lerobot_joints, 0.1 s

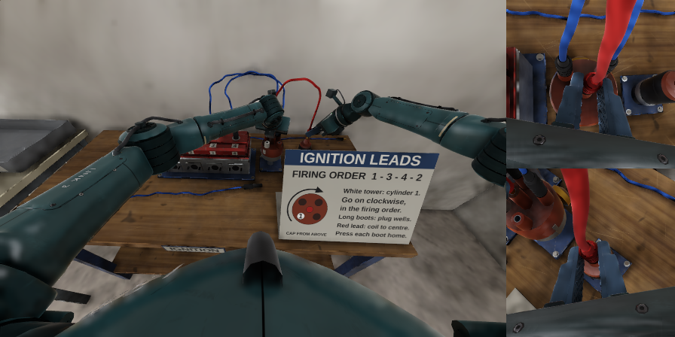R joints 87 37 -99 60 117 -45 -39, 676 -202 188, 42 49 -77, 76 -65 1, 16. L joints 79 0 -84 55 47 -60 48, 673 -56 190, 63 -15 -76, -25 -97 -2, 16. Torso joints 443. Base. Head 2 47. Camera 109 4 571, 69 3 -73, 4 -100 0
{"right_j1.pos": 86.7, "right_j2.pos": 36.8, "right_j3.pos": -98.6, "right_j4.pos": 59.6, "right_j5.pos": 116.9, "right_j6.pos": -45.2, "right_j7.pos": -39.0, "right_grip.pos": 15, "left_j1.pos": 78.8, "left_j2.pos": -0.1, "left_j3.pos": -84.1, "left_j4.pos": 55.3, "left_j5.pos": 47.4, "left_j6.pos": -59.9, "left_j7.pos": 48.4, "left_grip.pos": 15, "t1.pos": 443.2, "forward.pos": 0.0, "left.pos": 0.0, "turn_left.pos": 0.0, "pan.pos": 2.2, "tilt.pos": 46.5}

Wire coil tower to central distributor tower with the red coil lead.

{"right_j1.pos": 86.6, "right_j2.pos": 36.7, "right_j3.pos": -98.8, "right_j4.pos": 59.3, "right_j5.pos": 116.9, "right_j6.pos": -45.6, "right_j7.pos": -39.0, "right_grip.pos": 0, "left_j1.pos": 78.7, "left_j2.pos": -0.4, "left_j3.pos": -84.0, "left_j4.pos": 54.7, "left_j5.pos": 47.6, "left_j6.pos": -59.7, "left_j7.pos": 48.1, "left_grip.pos": 0, "t1.pos": 443.0, "forward.pos": 0.0, "left.pos": 0.2, "turn_left.pos": 0.0, "pan.pos": 2.3, "tilt.pos": 46.5}
